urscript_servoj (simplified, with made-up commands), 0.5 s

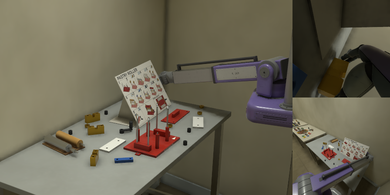R joints 25 74 288 72 -49 -162, 909 -249 891, 84 -21 -50, 25 97 0, 93, tips 15 -8 122, 23 102 119, 6 103 123, -9 31 78, -18 32 70. Torso joints 712. Base. Camera -102 2275 1800, 32 -89 -32, -94 -35 1
servoj([0.4407, 1.2984, 0.288, 1.2624, -0.8615, -2.8233])
rq_move(0)
set_thumb([0.015, -0.008, 0.122])
set_index([0.023, 0.102, 0.119])
set_middle([0.006, 0.103, 0.123])
set_ring([-0.009, 0.031, 0.078])
set_little([-0.018, 0.032, 0.070])
set_torso([0.712])
set_base([0.000, 0.000, 0.0000])

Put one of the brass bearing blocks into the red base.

rq_move(38)
set_thumb([0.015, 0.002, 0.122])
set_index([0.023, 0.098, 0.121])
set_middle([0.006, 0.092, 0.123])
set_ring([-0.009, 0.031, 0.077])
set_little([-0.018, 0.033, 0.071])
